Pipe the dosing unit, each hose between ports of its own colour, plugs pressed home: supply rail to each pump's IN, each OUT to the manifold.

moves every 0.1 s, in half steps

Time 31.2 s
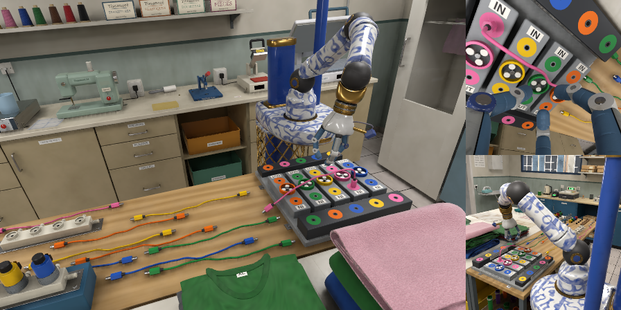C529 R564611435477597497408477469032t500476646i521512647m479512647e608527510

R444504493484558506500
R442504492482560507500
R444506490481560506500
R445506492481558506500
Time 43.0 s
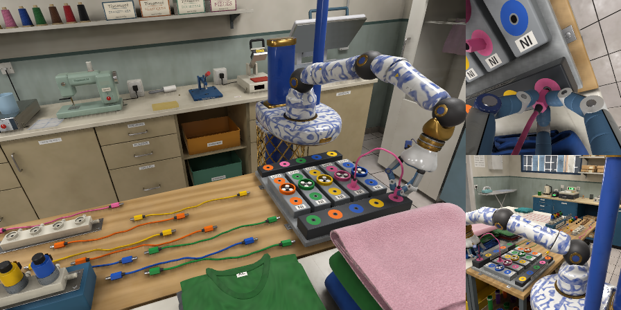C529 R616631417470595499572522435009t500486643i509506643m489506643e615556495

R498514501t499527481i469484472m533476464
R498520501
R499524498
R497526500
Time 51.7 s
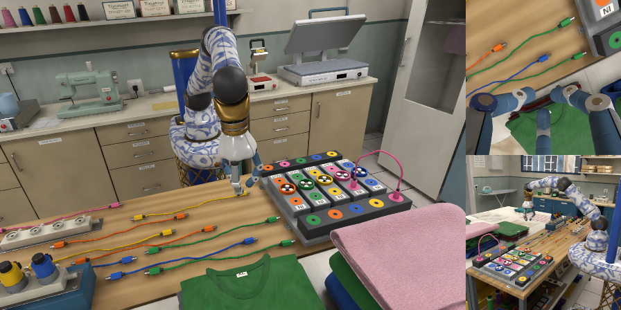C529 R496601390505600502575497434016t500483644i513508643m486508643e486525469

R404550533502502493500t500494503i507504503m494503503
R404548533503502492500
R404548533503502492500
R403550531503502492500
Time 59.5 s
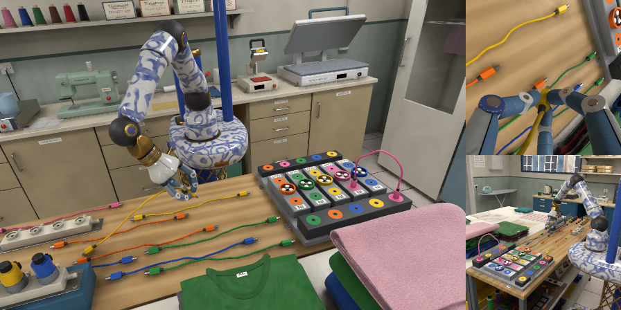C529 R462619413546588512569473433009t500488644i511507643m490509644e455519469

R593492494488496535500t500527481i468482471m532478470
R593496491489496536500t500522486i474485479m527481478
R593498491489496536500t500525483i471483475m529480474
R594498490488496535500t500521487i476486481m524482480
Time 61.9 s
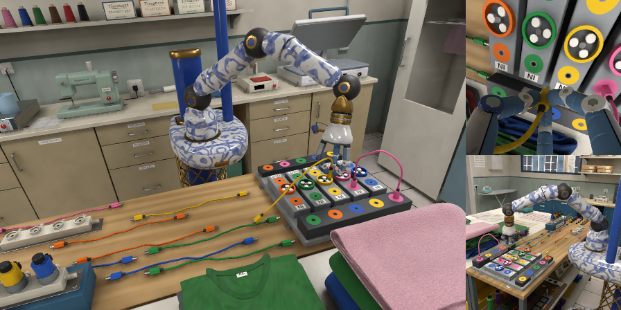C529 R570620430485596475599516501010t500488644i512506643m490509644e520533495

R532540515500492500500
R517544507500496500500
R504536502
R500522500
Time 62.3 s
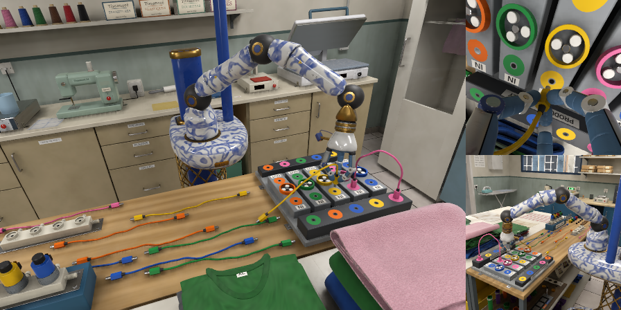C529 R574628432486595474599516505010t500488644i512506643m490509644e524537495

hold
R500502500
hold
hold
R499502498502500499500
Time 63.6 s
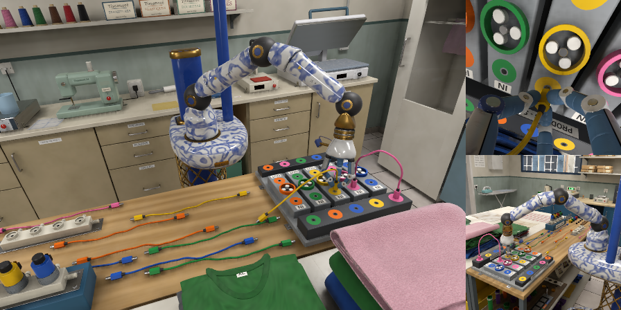C529 R575633432489597477599513506010t500488644i512506643m490509644e524539493

Rt500526482i469483472m531479470
Rt500529479i466481468m534477466
hold
R499504498
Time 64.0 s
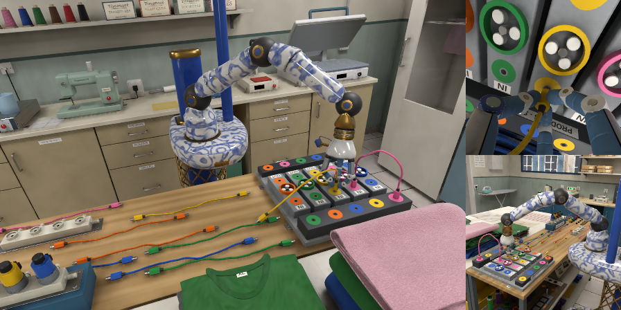C529 R575633432489597477599513506009t500488644i511506643m490508644e524539493

R499506498
R499510498
R499514498
R499520498
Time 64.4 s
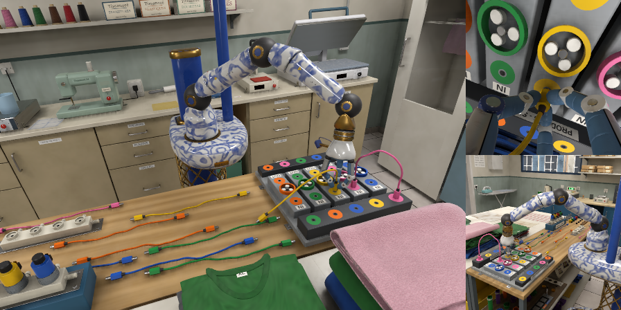C529 R575634432489597477599513506009t500488644i511506643m490509644e524539493

R499522498
R499526498
R499530498
R499534498
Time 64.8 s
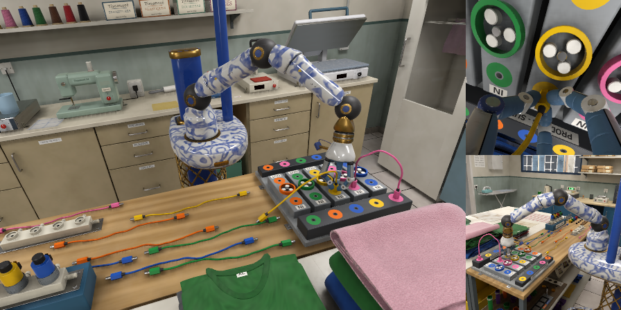C529 R575636432489597476599512506009t500488644i511506643m490508643e525540492

R499530498
R499532498
hold
Ri468482470m534479467
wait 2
R500526497
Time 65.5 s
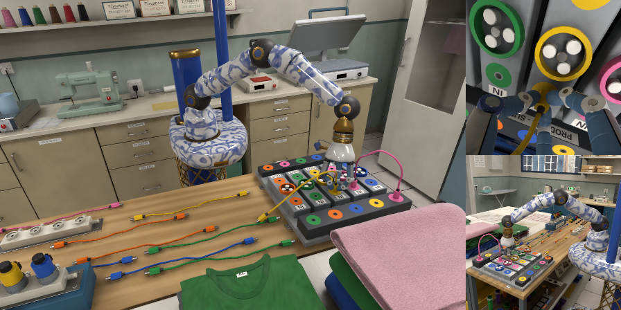C529 R575636432490597476599512506009t500488644i511506642m490507643e525541492

R499522498
R499514498
R499504498
R499500498
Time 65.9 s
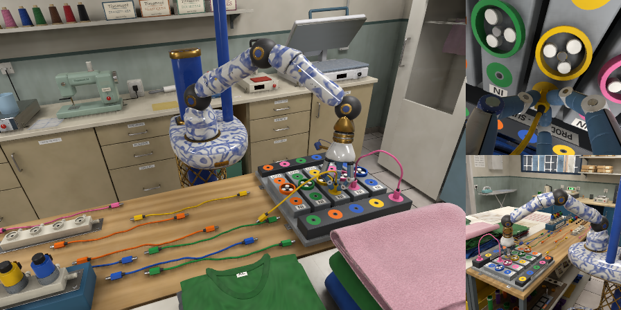C529 R575636432489597477599513506009t500488644i511506643m490508643e524540492

R499498498
R499496498
Rt500525483i471484475m529481474
Rt500524485i473484478m528481477
Rt500527482i469483473m531480472
R500498500t500530479i467481468m534478467
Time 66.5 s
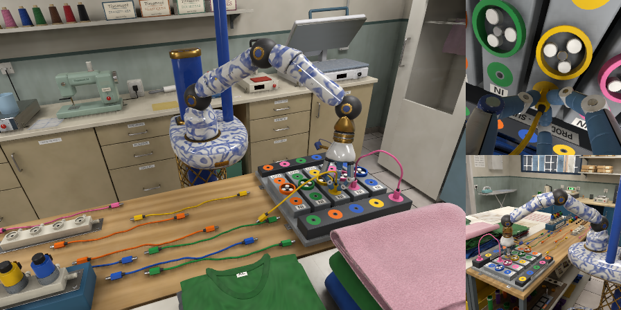C529 R575636432489597477599513506009t500488644i511506643m490508644e524540492

Rt500523485i473485478m527482477
Rt500508496i490494494m510493494
Rt500499500i501500500m500500501
Rt500499500i501501500m499500500
Rt500499500i501501500m499501500
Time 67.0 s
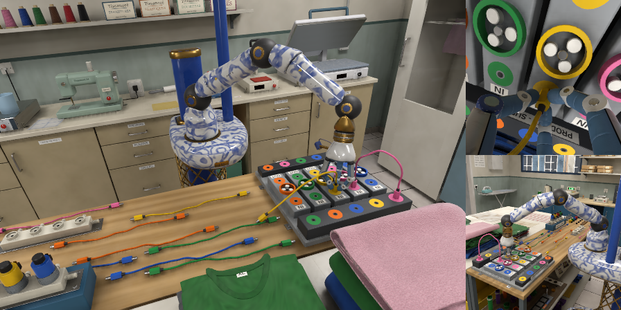C529 R575635432489597477599513506014t500485645i513507644m489509645e524540492

Rt500498499i501501499m499501499
Rt500494500i505503500m494503500
Rt500491501i508505502m490503501
Rt500492502m492502502
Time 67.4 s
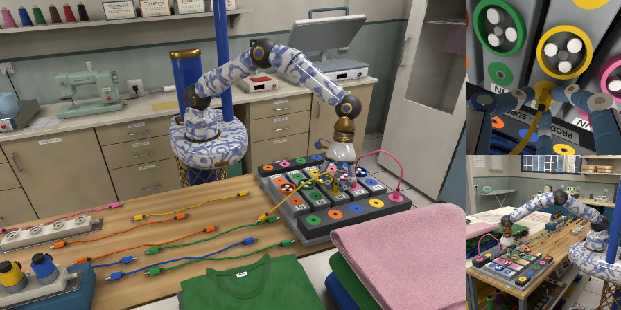C529 R575636432489597477599513506028t500478645i519511645m482512645e524540492

Ri504503502m495501501
R500498500i502501501m497501501
R501492502t500499501
R501482504
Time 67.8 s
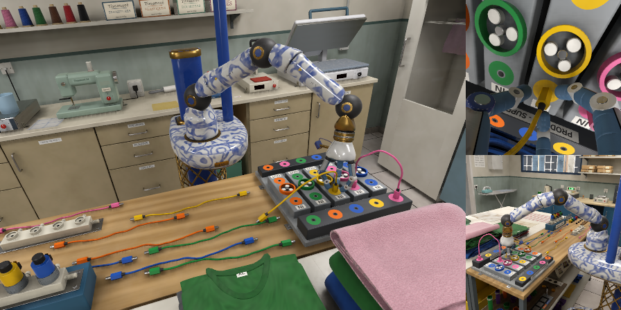C529 R575634432489597477599513506035t500475647i522512646m478513646e524540492

R504466510502500499500t500499500
R504454517506500498500
R505448530515500493500
R503448540522500489500
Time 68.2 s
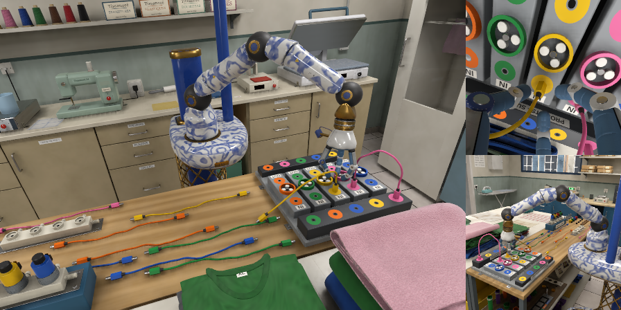C529 R576625437492598483599509506035t500474646i522512646m478513646e521535493

R501442544526500488500
R500436540526500488500e469468495
R502422527521500490500
R503410516512500495500
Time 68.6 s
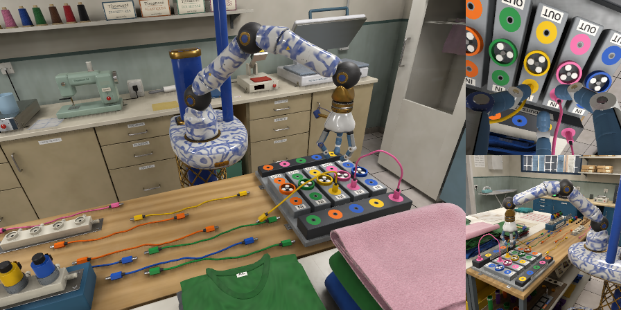C529 R576610444500600498600500507035t500474646i522512646m478513646e514528493

R501404507
R498410501503500500500
R499430498
R500454497
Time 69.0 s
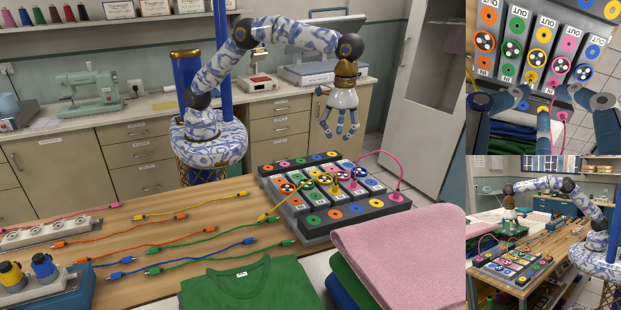C529 R576594445500600500600500507035t500474646i522512646m478513646e511524493

R500478500
hold
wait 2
B500501500
B500504500
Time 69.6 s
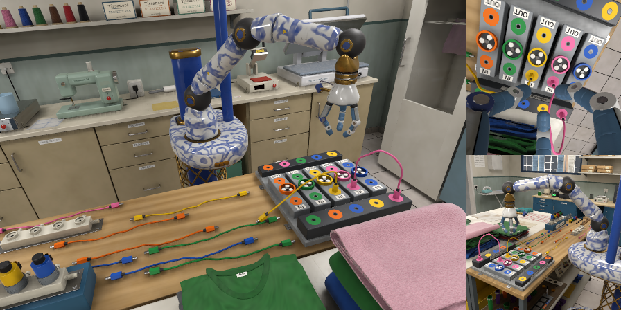C529 R576592445500600500600500507035t500474646i522512646m478513646e511524493

B500509500
B500515500
B500520500
B500525500
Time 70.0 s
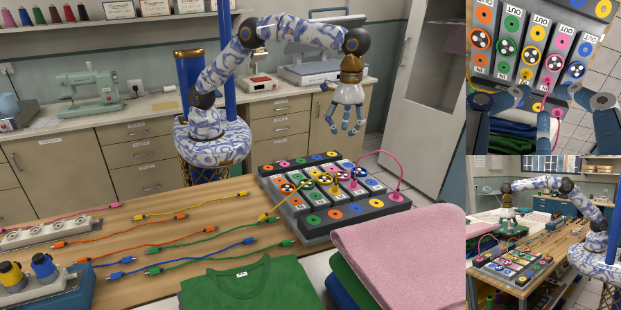C529 R582592447500600500600500507035t500474646i522512646m478513646e516524495

B500529500
B500533500
B500536500
B500540500
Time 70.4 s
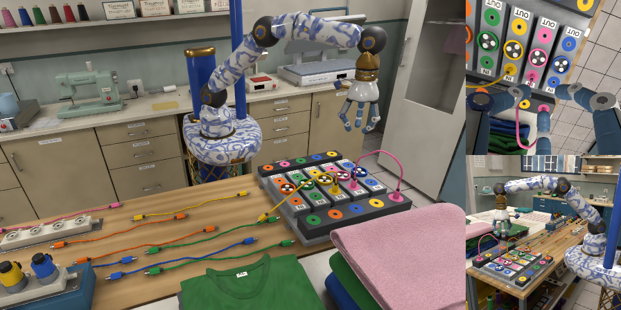C529 R594592450500600500600500507035t500474646i522512646m478513646e529524499

B500543500
B501546500
B501549499
B500550499
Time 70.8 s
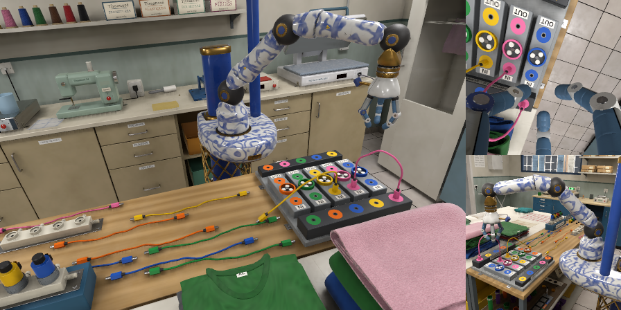C529 R612592456500600500600500507035t500474646i522512646m478513646e547524504

B500551500
B500552500
B500552500
B500552500
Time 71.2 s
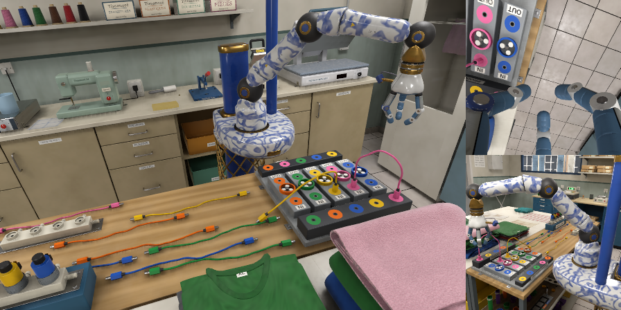C529 R633592462500600500600500507035t500474646i522512646m478513646e568524510

B500551500
B500550500
B500547500
B500545500
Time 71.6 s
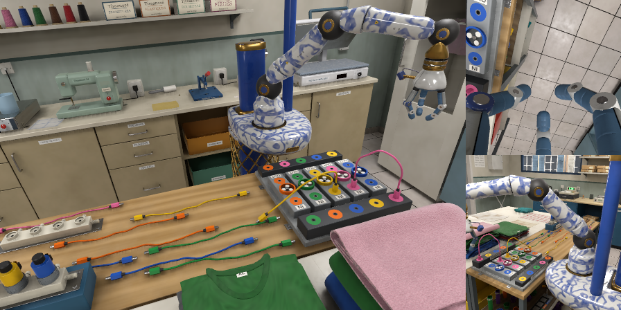C529 R653592468500600500600500507035t500474646i522512646m478513646e588524516

B500543500
B501540500
B501536500
B500532500
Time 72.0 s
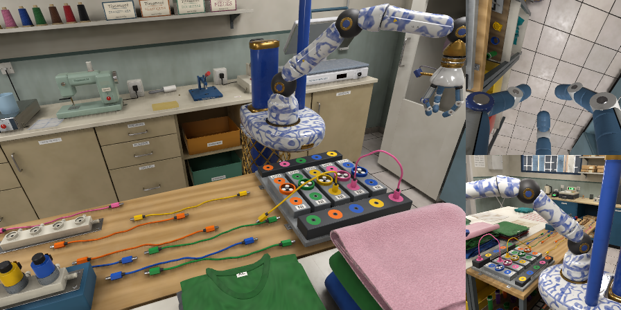C529 R670592472500600500600500507035t500474646i522512646m478513646e604524520

B500528500
B500524500
B500518500
B500513499
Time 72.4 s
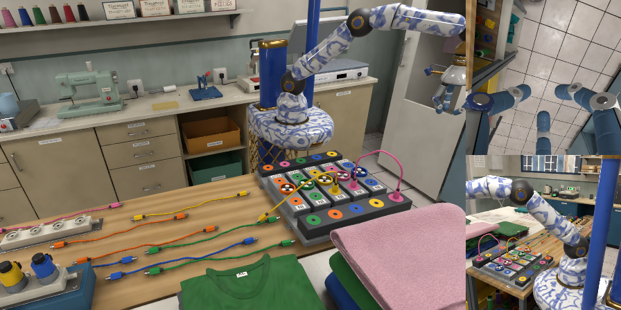C529 R679592475500600500600500507035t500474646i522512646m478513646e614524523

B500508500
hold
hold
hold
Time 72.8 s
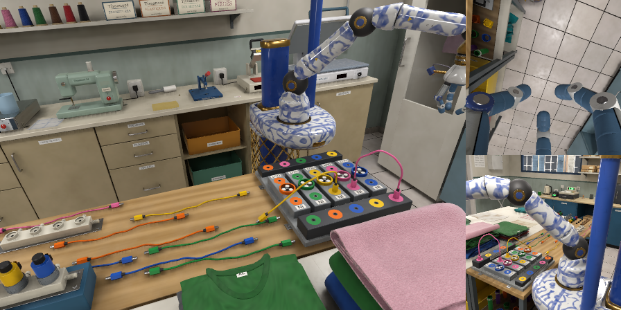C529 R681592476500600500600500507035t500474646i522512646m478513646e616524524

hold
hold
hold
hold
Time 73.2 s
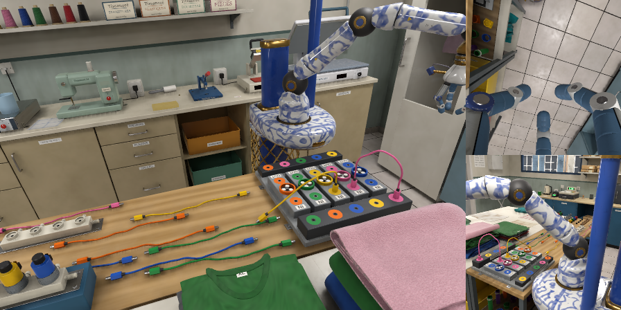C529 R681592476500600500600500507035t500474646i522512646m478513646e616524524

R488500495500508500500t500502500i498499500m502499500
R473500487498520501500t500510496i488494495m512493495
R449498478498536504500t500502499i497499499m503498499
R433498471498548504500t500509497i489494495m511493495
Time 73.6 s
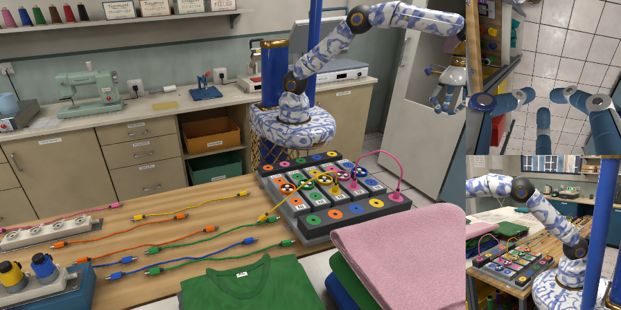C529 R674592472498600499599502489022t500479644i516509644m484509644e613522524

R422498465498556504500t500496502i506503503m495503503
R416500464497558505500i506503503
R415500463495560507500
R416498461495560507500t500498501
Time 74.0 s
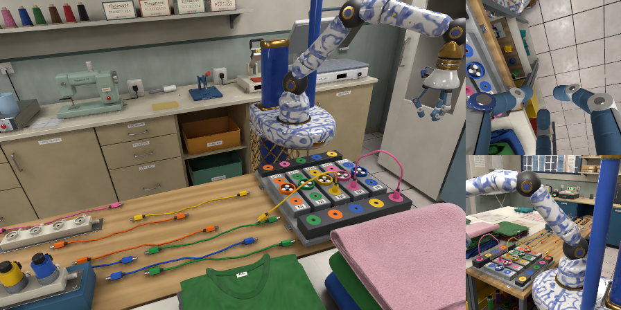C529 R656592465495600498586504449030t500476646i520512646m480512646e607517525

R416498461494560505500
R415500463494560505500
R416500464494558505500
R416500464494558505500
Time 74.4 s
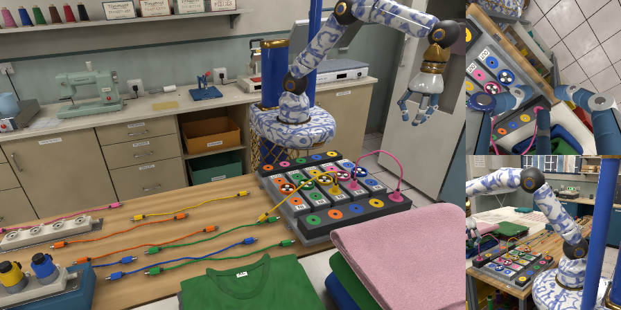C529 R639592457491600498556503417031t500476647i520512646m480512647e602514525

R418498463493560504500
R418498463491560505500
R416500461491560505500e495500497
R418500463491558505500
